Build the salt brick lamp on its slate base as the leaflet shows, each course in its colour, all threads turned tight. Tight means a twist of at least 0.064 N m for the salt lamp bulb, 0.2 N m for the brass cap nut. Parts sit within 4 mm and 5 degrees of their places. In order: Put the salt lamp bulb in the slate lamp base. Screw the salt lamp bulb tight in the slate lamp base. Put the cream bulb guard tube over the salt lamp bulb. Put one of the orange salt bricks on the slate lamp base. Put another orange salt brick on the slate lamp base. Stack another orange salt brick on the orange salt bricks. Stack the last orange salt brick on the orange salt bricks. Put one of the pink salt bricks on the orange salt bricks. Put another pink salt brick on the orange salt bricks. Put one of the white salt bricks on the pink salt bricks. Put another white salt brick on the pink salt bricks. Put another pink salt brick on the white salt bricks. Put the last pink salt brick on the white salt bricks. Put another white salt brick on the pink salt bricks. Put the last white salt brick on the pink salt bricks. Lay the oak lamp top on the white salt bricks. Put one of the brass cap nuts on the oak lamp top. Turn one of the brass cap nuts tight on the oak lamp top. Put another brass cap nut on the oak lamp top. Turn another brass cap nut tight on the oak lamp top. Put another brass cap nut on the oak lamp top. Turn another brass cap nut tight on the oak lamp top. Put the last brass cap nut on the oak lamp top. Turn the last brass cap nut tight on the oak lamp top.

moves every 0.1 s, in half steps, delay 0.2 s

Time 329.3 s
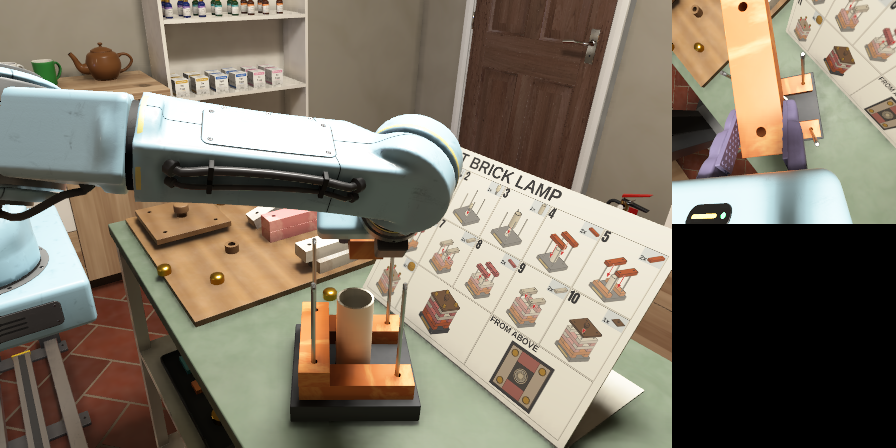C527 R516579390498570572600500502040e436534345

R549518475
R551520473504500499500
R538518481
R521514489
R507506495
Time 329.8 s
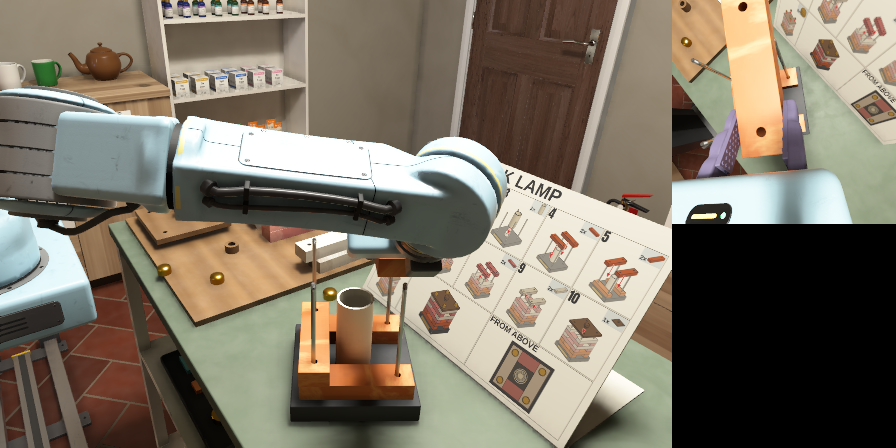C527 R527583384498568573600499503040e447542352

hold
hold
hold
R500500500
R500504500
R500508500e497510496
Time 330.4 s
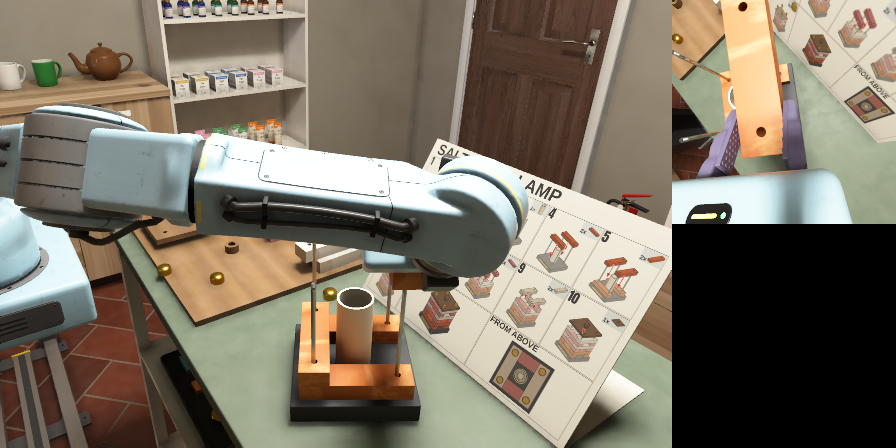C527 R528585383499568573600499503040e448543353

R498508500e499512494
R498508500
R500508500
R500504500
hold
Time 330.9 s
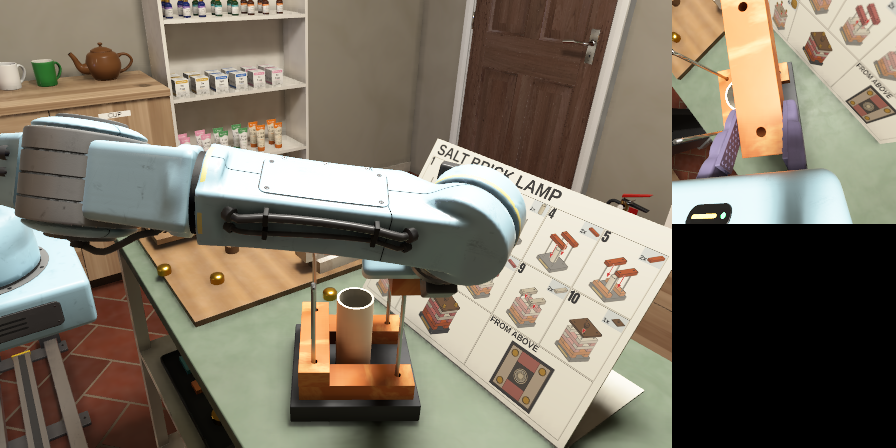C527 R528587383499568573600499503040e448545352

hold
R500512498
R500526498
R500542500
R500552500
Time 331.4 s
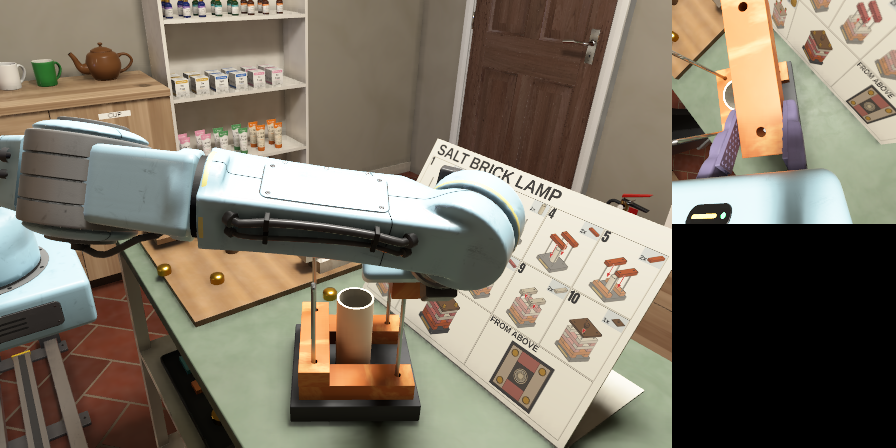C527 R528589383499569573600499503040e448546352

R500558500
R500562500500500500500
R500560500e499538496
R500560500e502542498
R500556498e504536501
